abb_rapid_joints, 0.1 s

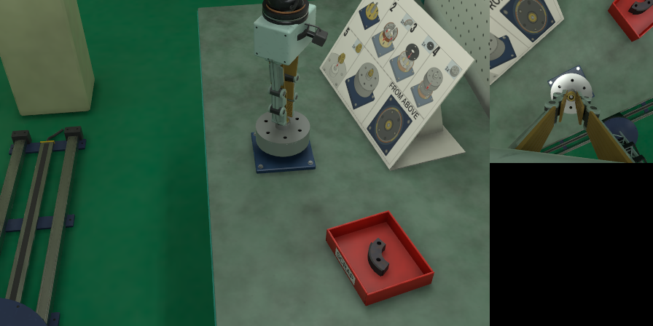R joints -11 50 89 0 41 -134, 880 165 124, 0 0 -100, -58 -82 0, 24. Torso joints 204. Camera 725 -929 999, 4 73 -68, 100 -9 -3
MoveAbsJ [-11.0,50.4,89.3,0.0,40.5,-133.9], vmax, fine, tool0;
g_MoveTo 23.6;
Set_torso [204.5];

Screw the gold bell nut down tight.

MoveAbsJ [-10.9,50.2,89.6,0.1,40.2,-134.1], vmax, fine, tool0;
g_MoveTo 0.3;
